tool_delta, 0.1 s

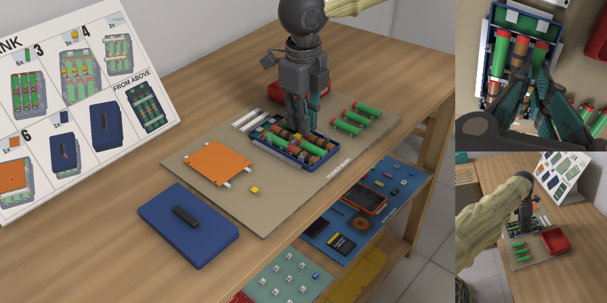R 104 506 684, 1 100 0, 73 -1 68, 11. Camera 556, -6 64 77, 100 9 0

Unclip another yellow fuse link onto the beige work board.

R500499494500500500489
